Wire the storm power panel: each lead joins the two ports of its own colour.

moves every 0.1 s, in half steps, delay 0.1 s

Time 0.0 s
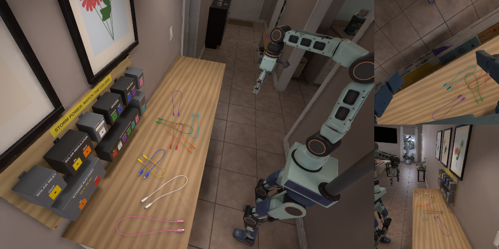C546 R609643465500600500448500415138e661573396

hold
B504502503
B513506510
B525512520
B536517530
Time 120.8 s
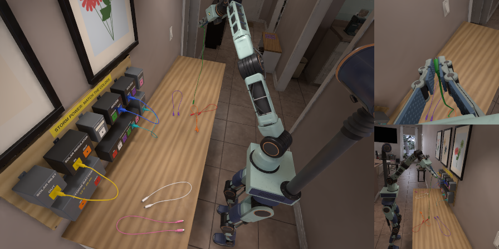C546 R528594553459560569586500551010e573597431

hold
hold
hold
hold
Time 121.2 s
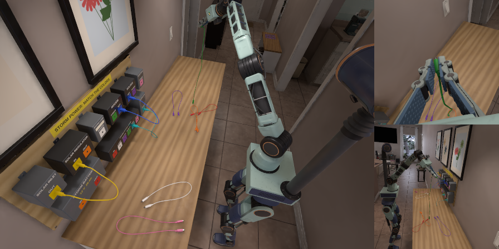C546 R528594553459560569586500551010e573597431

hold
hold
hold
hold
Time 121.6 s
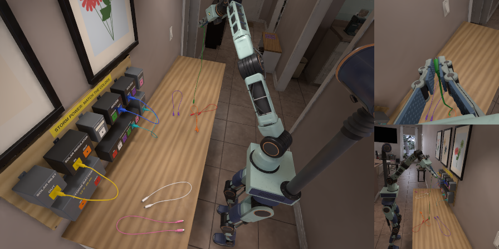C546 R528594553459560569586500551010e573597431

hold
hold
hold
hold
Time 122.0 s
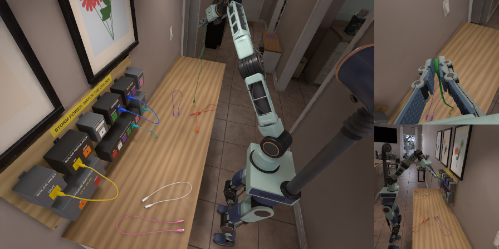C546 R528594553459560569586500551010e573597431

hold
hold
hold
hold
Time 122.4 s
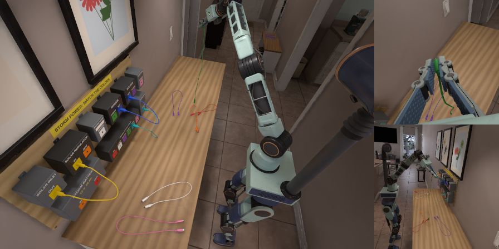C546 R528594553459560569586500551010e573597431

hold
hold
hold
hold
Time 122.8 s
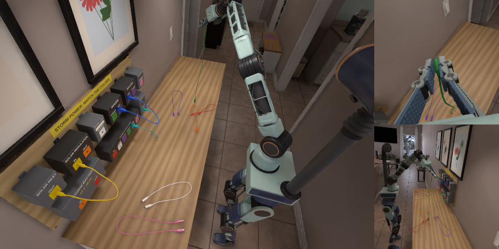C546 R528594553459560569586500551010e573597431

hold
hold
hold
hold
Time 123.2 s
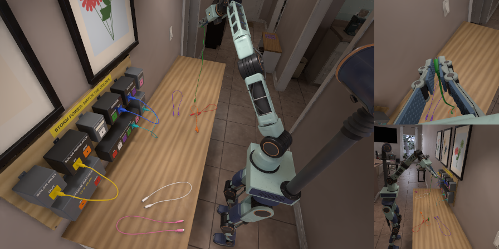C546 R528594553459560569586500551010e573597431

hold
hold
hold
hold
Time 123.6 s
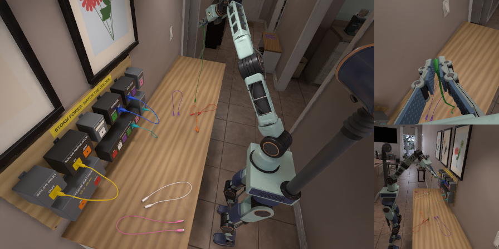C546 R528594553459560569586500551010e573597431

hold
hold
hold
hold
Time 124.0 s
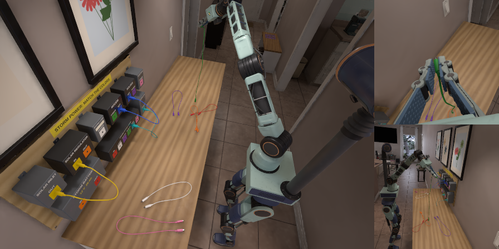C546 R528594553459560569586500551010e573597431

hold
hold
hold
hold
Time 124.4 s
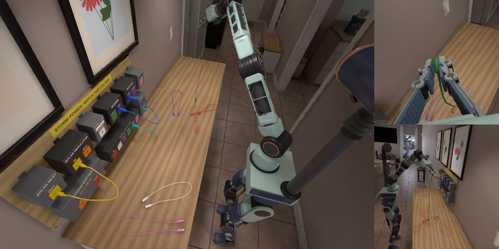C546 R528594553459560569586500551010e573597431

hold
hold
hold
R481496475506500504500
R463496448512500507500e474448389
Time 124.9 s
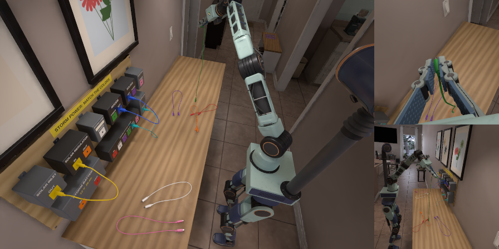C546 R527594552458558570586501551010e571595427

R452496425516500507500e485442371
R447498417519500509500
R443500419519500511500
R439502413519500511500
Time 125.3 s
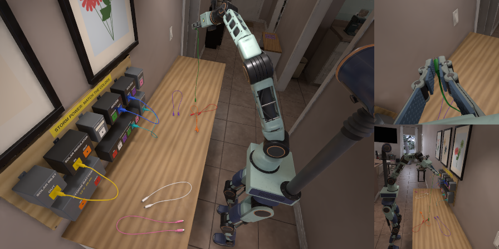C546 R515594535454544577586500552010e571583399

R441500411519500511500
R439500409521500511500
R439498409521500511500
R437498409519500511500
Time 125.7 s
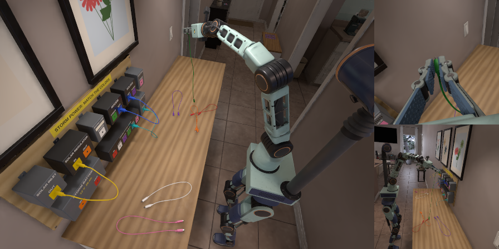C546 R502595515451528583586500551010e575579379

R437502411519498511500
R445508415519498509500
R453518417518498505500
R459528420518498501500
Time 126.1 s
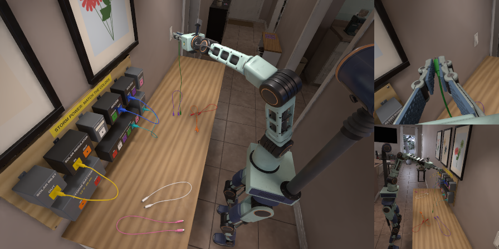C546 R491597497449513585586498552010e575581364

R470538426516498497500
R480548431514496493500e502512456
R488558433511494489500
R496570436511494485500
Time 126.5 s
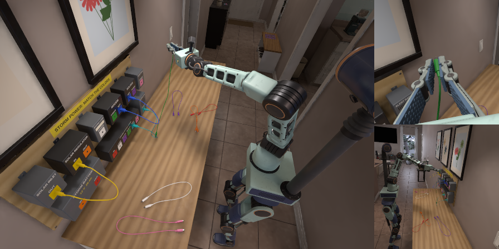C546 R486608480447506585584488553010e576583354

R503578442509496481500
R507584444509496477500
R511588441509494475500e500520458
R513588443509494477500e496522456
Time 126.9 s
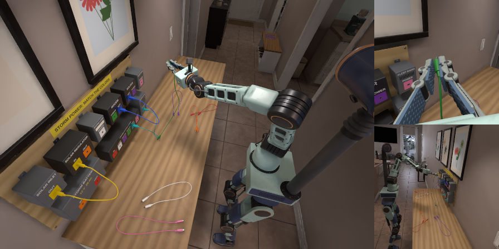C546 R487623469445507583579473555010e577585348

R513588443509496477500e492526456
R511590443509496475500e489530455
R511590443507494476500e487536453
R507588446507494478500e485538453
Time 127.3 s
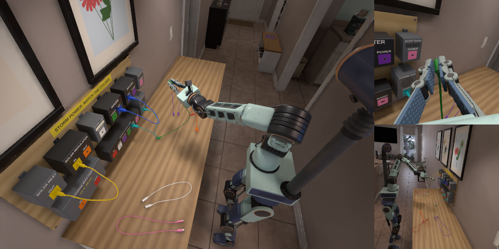C546 R490645454443512581569454556010e575593336

R501588446507494478500
R491588448507492478500
R479586451505490480500
R469586454503488480500
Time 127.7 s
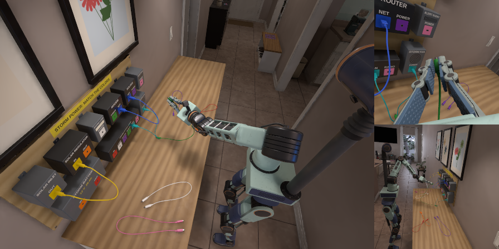C546 R488664443440517578557440556010e569603328

R457584454501486480500e467538486
R448582459499486482500e462536496
R438584459499482484500e456532508
R432582464497482484500e455528517
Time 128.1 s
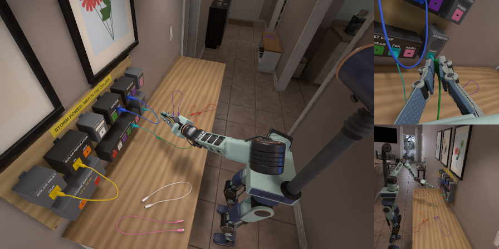C546 R477683433434524572542433561010e561612325

R428582464497480484500e453528521
R428582462497480484500e455530523
R426578464497480484500e457530522
R424568470497484486500e458528528
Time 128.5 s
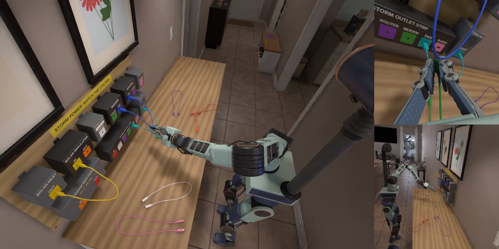C546 R460701425429533562525430566010e550621329

R421552482497486490500e458526530
R420528501498492494500
R429508512
R459498510
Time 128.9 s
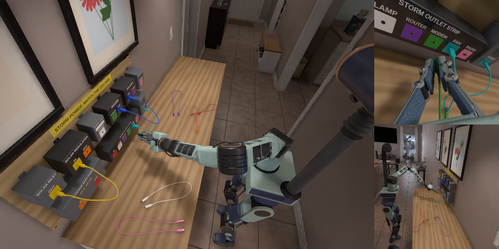C546 R445708424427537557518429568010e543627333

R488496503500498500500
hold
hold
hold
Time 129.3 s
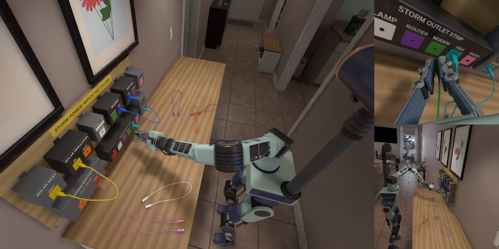C546 R442708425426537557517429569010e541628336

hold
hold
R482502507
R469502514500502502500
